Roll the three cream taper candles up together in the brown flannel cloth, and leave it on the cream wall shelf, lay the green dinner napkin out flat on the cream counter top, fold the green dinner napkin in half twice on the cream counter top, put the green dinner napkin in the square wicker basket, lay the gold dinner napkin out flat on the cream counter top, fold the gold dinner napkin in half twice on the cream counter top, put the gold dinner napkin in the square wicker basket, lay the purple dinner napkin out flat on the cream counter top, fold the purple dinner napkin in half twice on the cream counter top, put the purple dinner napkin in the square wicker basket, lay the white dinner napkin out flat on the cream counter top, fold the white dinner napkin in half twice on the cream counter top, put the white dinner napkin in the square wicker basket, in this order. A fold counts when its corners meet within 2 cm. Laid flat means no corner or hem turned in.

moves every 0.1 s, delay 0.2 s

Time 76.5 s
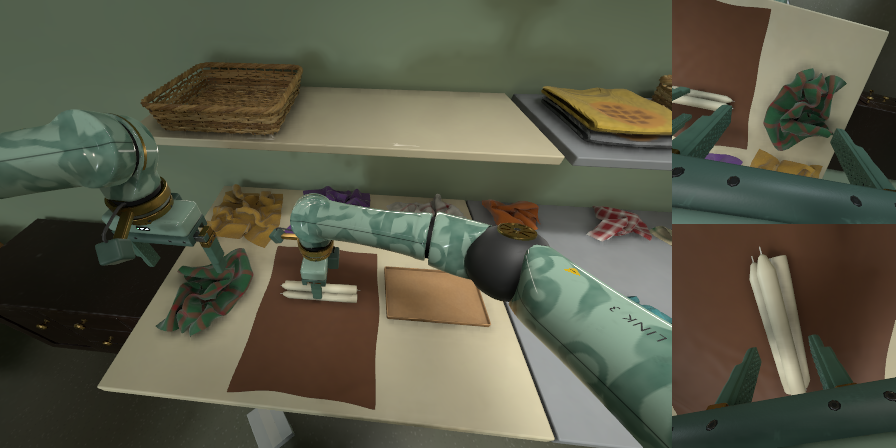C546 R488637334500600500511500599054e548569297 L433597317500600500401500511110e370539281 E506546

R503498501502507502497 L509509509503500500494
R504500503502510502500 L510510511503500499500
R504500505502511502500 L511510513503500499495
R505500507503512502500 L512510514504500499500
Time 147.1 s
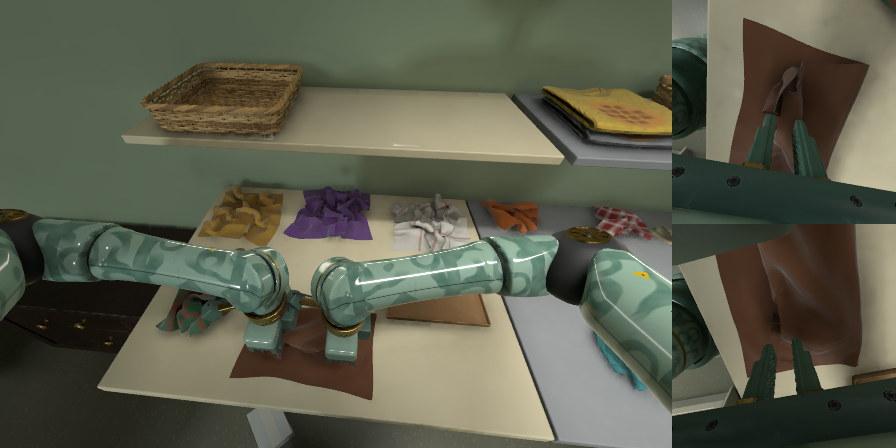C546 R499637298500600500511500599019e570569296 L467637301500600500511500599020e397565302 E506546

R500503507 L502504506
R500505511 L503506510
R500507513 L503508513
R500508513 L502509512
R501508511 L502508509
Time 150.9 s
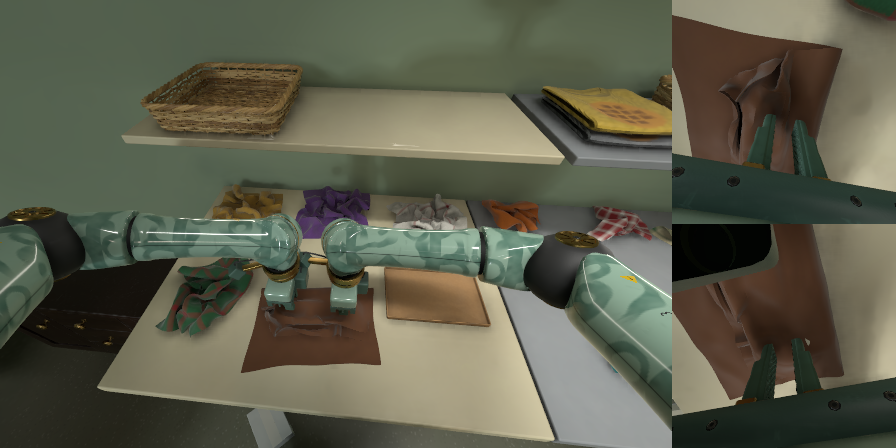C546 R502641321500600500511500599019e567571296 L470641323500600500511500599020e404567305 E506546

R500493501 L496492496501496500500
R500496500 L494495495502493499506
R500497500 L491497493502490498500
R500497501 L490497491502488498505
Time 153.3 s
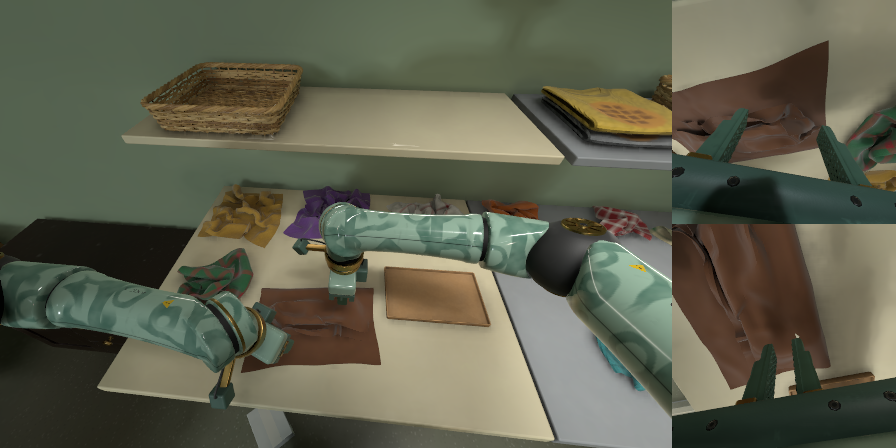C546 R501635324500600500511500599019e566567297 L464636302506594535409491541082e389573293 E506546

R492501498 L521504495504487495500e525518505
R491501498 L520504495504488495504e523517503
R491502498 L517505496503489496500e520516500
R491502498 L514505497503491496500e517514499
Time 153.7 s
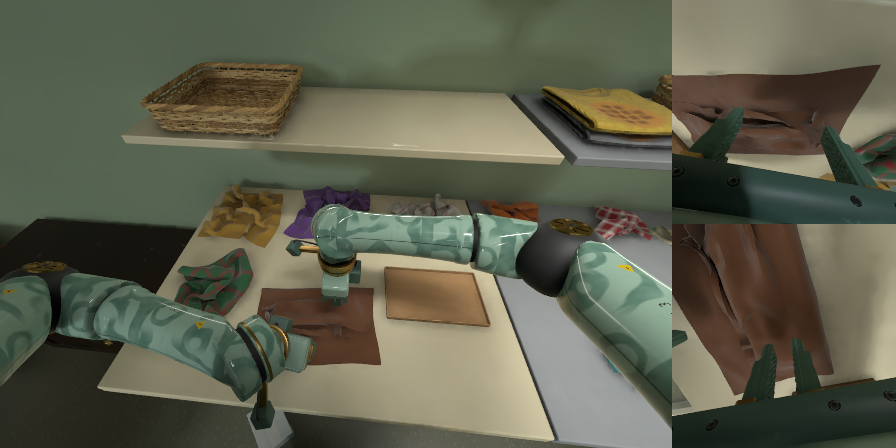C546 R497636324500600500511500599019e563567298 L473638300506591542402496521090e399582295 E506546

R492501498 L513505498502495498500
R493501498 L512505498
R494502499 L511506499
R495502499 L511507499
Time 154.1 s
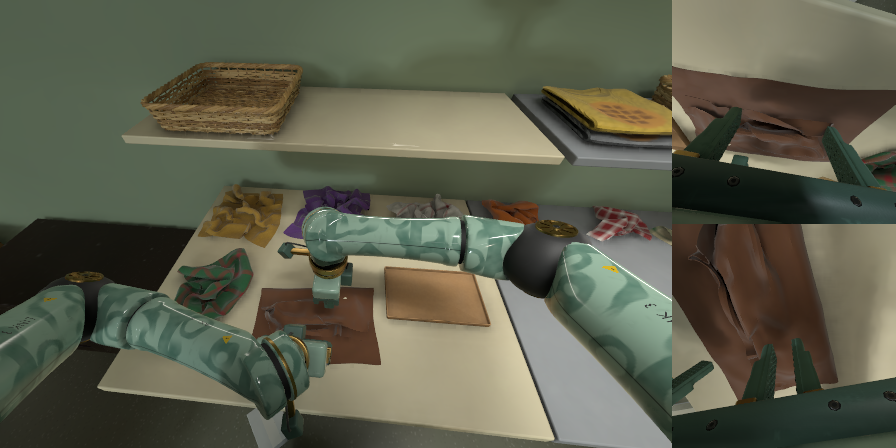C546 R493637323500600500511500599019e560568298 L479641299504589545401500510090e407588295 E506546

R496501498 L510508500
R498501498 L509508500
R498502499 L507507500
R498502499 L504507500
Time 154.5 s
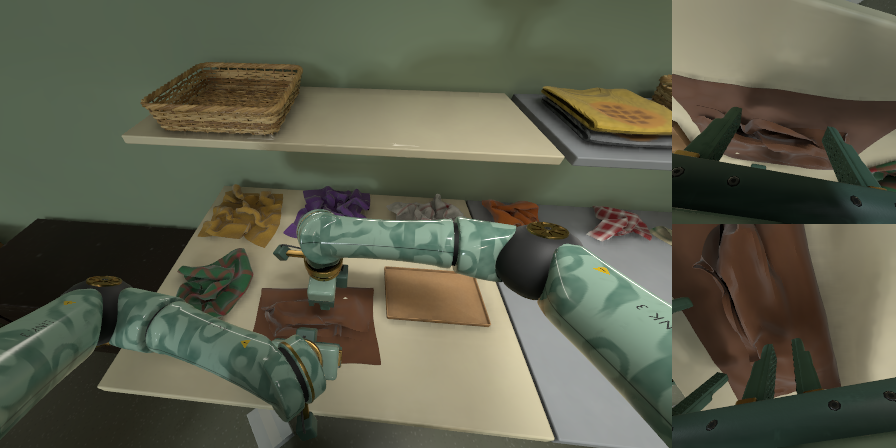C546 R491638322500600500511500599019e558569298 L484644299504589545401499510090e412591295 E506546

R498502498 L502508500
R499502498 L501508500
L500506500
R499501499 L500504500
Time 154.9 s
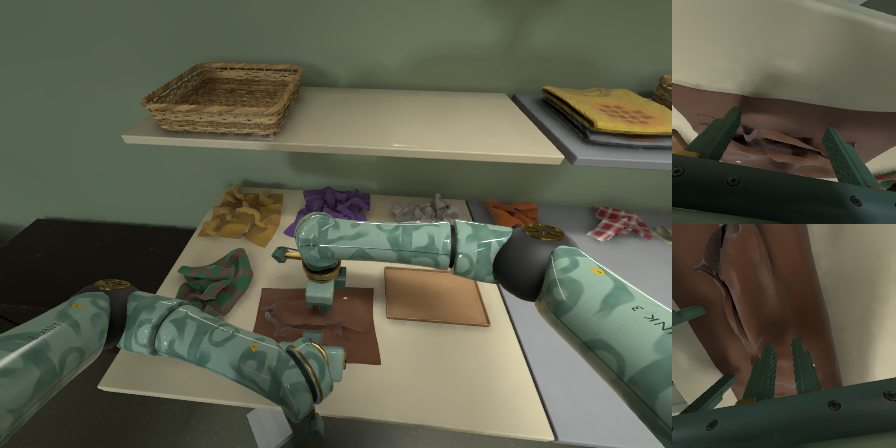C546 R491639322500600500511500599019e557569297 L485648299504589545401499510090e414592294 E506546

L500502500
hold
hold
R500502500 L500502500
R500505500 L500503500
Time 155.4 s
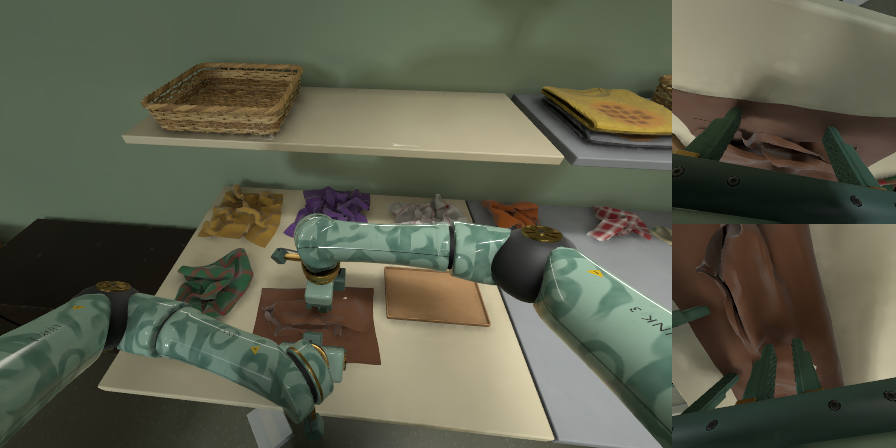C546 R490639322500600500511500599019e556570297 L485649299504589545401500511090e414593294 E506546

R500509500
R500511501
R500510501
R501507501
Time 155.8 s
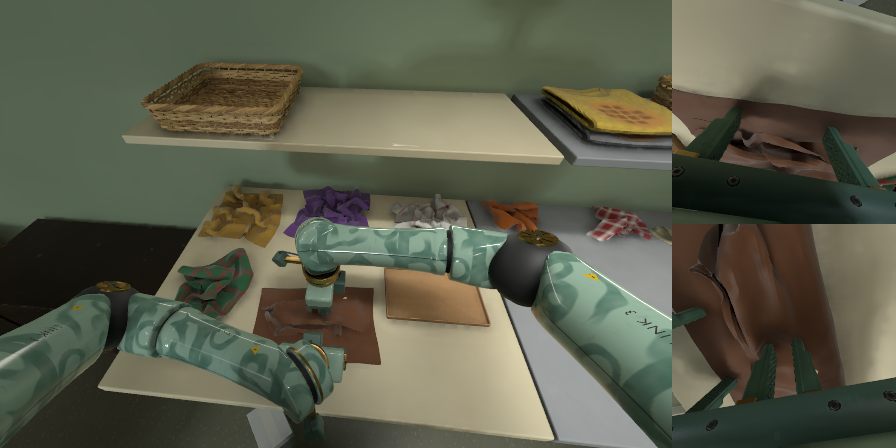C546 R490642322500600500511500599019e556571297 L485649299504589545401500511090e414593294 E506546

R501503502
R501502504
R501502506
R501502507
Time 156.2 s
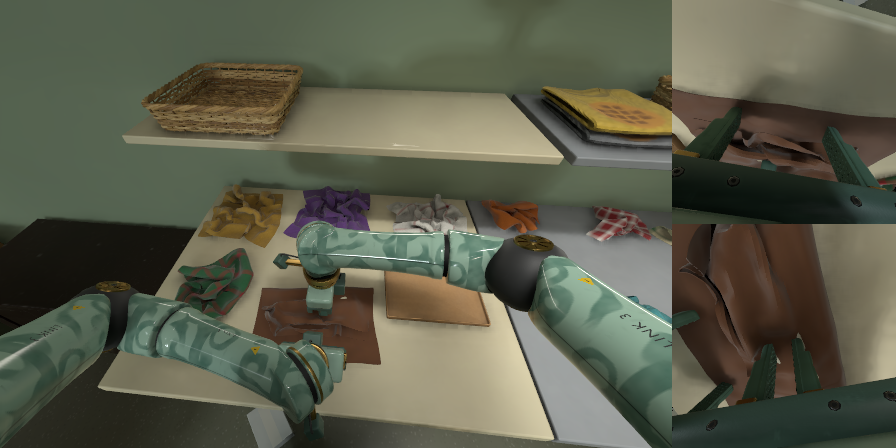C546 R490644323500600500511500599019e555573296 L485649299504589546401500511090e414593294 E506546

R501502508
R502502510
R502502511
R502502511
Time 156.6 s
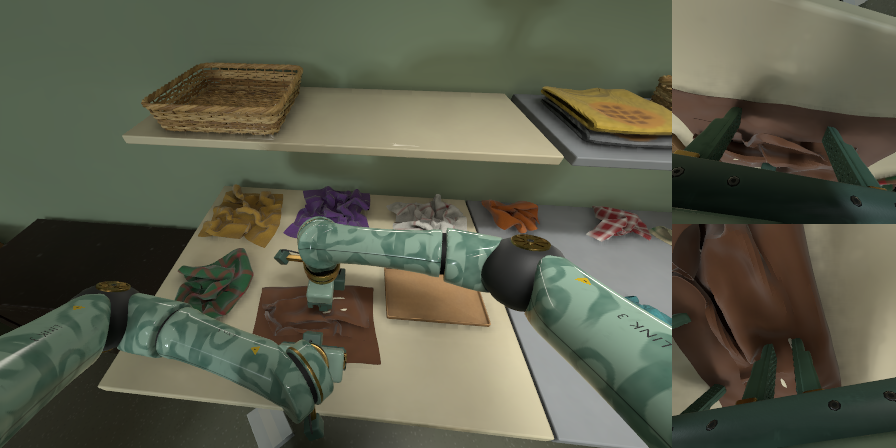C546 R491644326500600500511500599019e554573296 L485649299504589546401500511090e414593294 E506546

R501502511
R501502511
R502502512
R502502512
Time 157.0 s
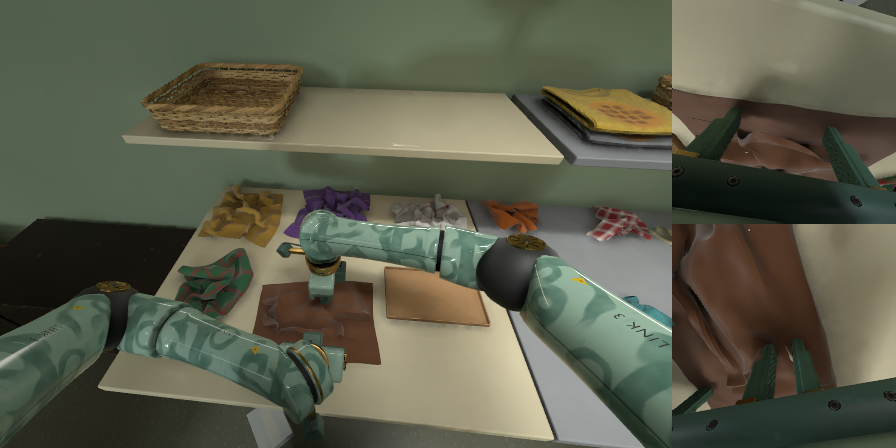C546 R491644330500600500511500599018e553573296 L485649299504589546401500511090e414593294 E506546

R502502511
R501502509
R501502508
R502502508
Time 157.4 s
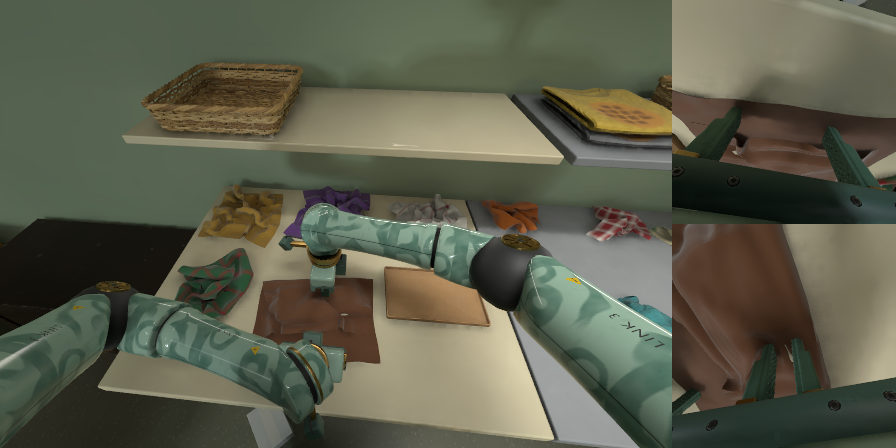C546 R492644335500600500511500599018e551572296 L485649299504589546401500511090e414593294 E506546

R502502506
R501502504
hold
hold
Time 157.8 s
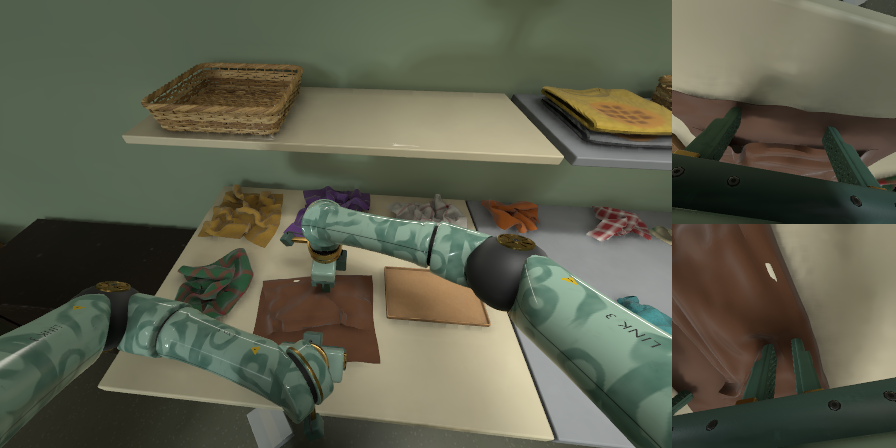C546 R492644337500600500511500599019e549572296 L485649299504589546401500511090e414593294 E506546

hold
L499503499498500500500
L499503498497501500500
L498503496496501500500
L497503494495501501500
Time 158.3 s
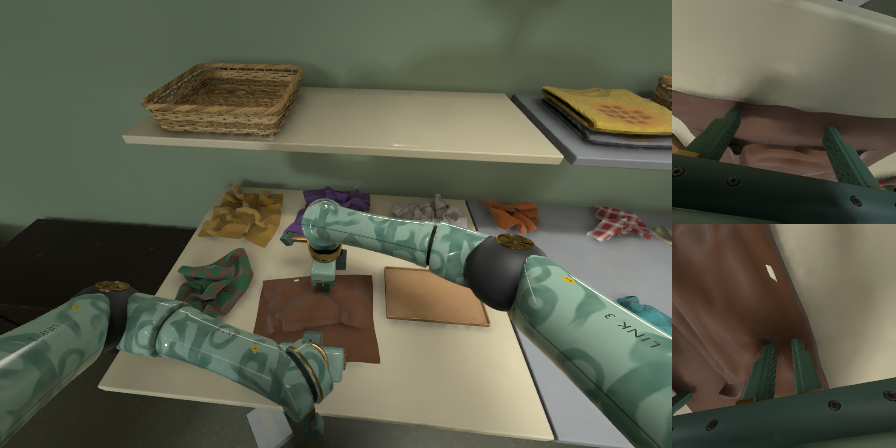C546 R492644337500600500511500599019e549572296 L485649299505589545401500511090e414593294 E506546

R501502501 L497504493494502501500
L496504492494502500500e496495503
L495504490493502501500e496495502
R501502501 L495504489493502501500
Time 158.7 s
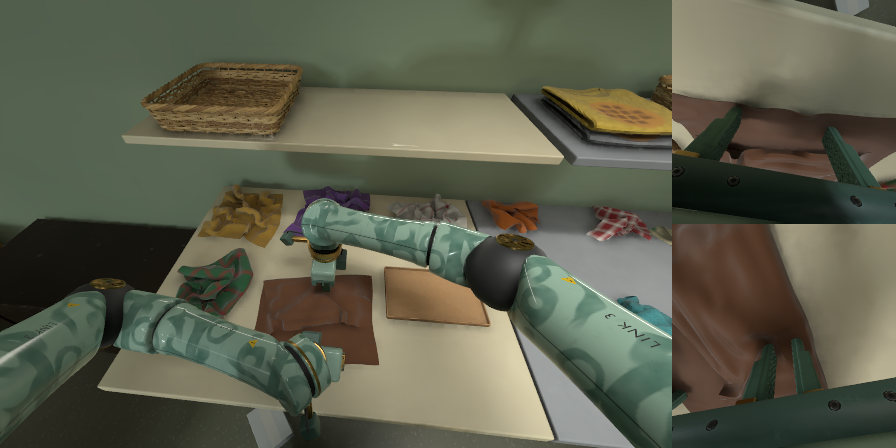C546 R492644337500600500511500599019e549572296 L485649298505592539401500513090e413592294 E506546

L495504488493502501500
R501502501 L495504488493502501500
L495503489492501501500
R501502502 L495503490492501501500
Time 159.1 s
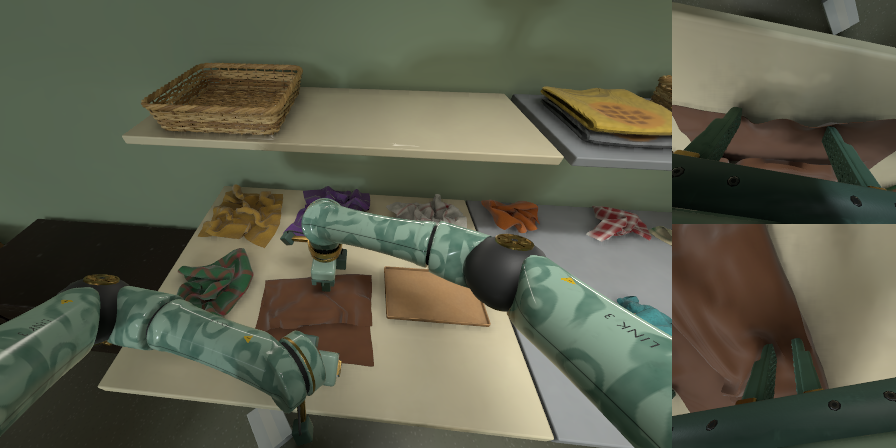C546 R492644338500600500511500599019e548572296 L483649294504595532401499516090e411590295 E506546

L495503490493501500500
L496503490494501500500
L496503491494501500500
R501502501 L497503492494501500500
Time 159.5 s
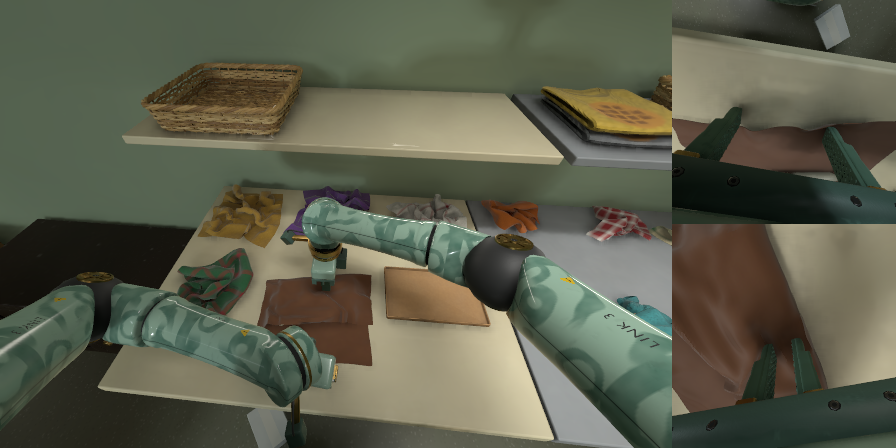C546 R492644338500600500510500599019e548572296 L481649291504597524402499519090e410589295 E506546

L497503493494500500500
L497503494495500500500
hold
R500503501500500500500 L499503498498499499500
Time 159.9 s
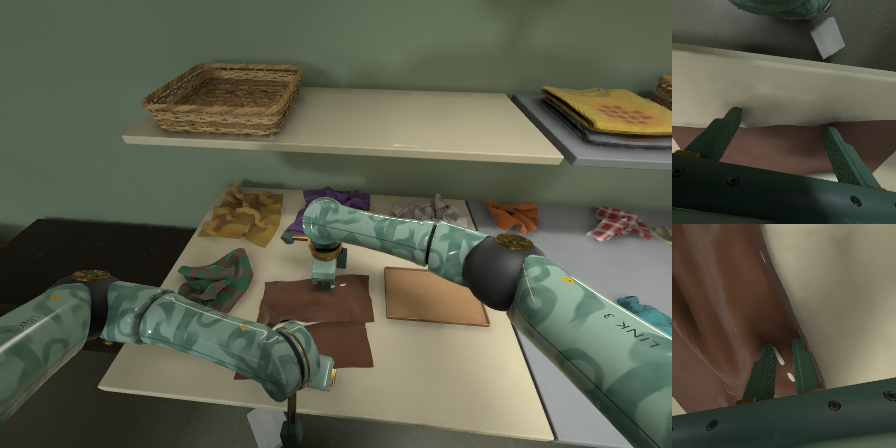C546 R492644339499600500511500599019e548572296 L480650289503598517402499521090e409588296 E506546

hold
hold
hold
R500498500
R500494499
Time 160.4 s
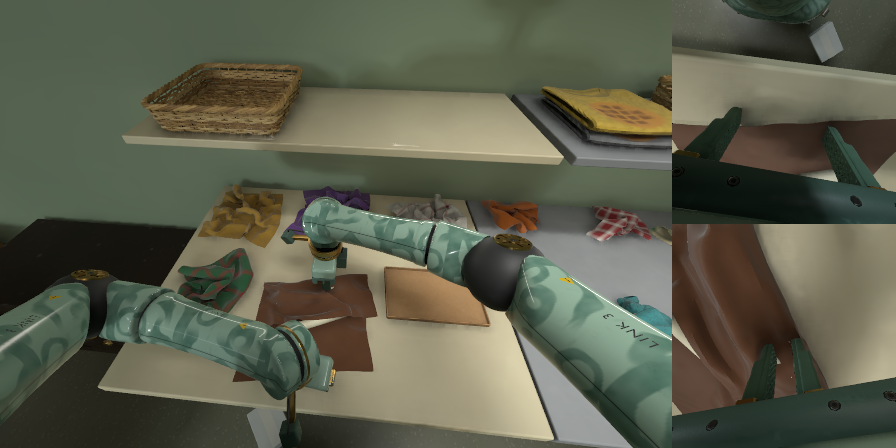C546 R492644338500600500510500599019e548572296 L480650288502599516402499521090e409588296 E506546

R500491499
R499491498
R497495494
R496498490
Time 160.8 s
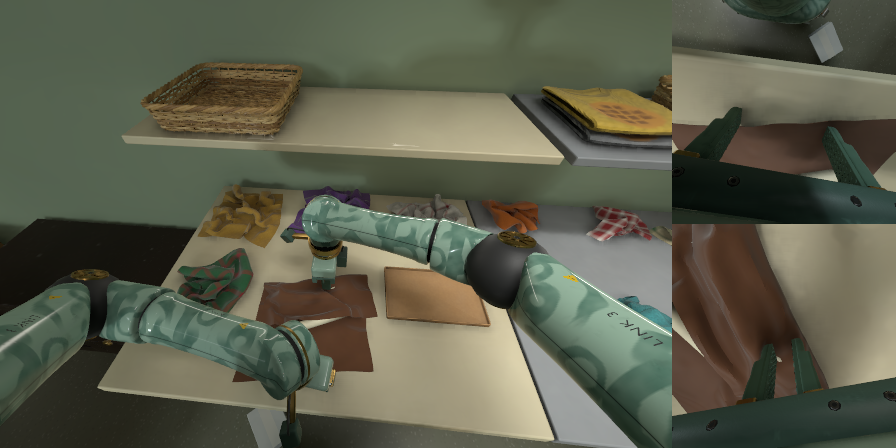C546 R492642338500600500511500599019e549571296 L480650288502599516402499521090e409588296 E506546

R493499486
R491500483
R492500484
R494500487
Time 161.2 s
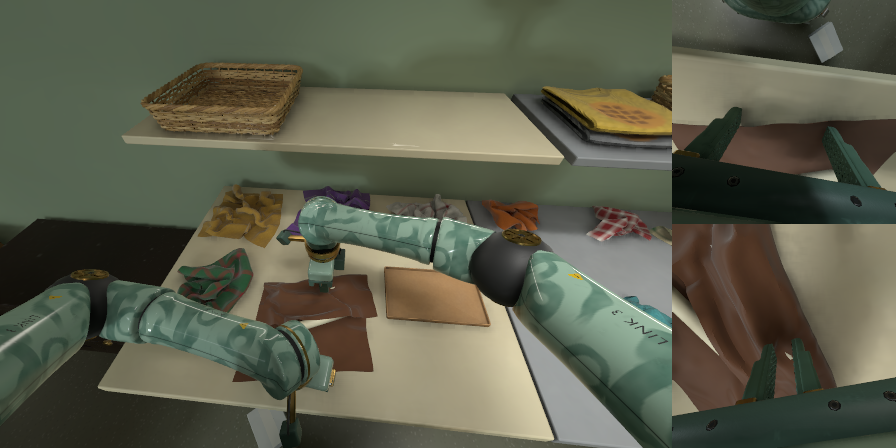C546 R490641334500600500511500599019e550571297 L480650288502599516402499521090e409588296 E506546

R497503491
R498507494
R499509497
R499508499
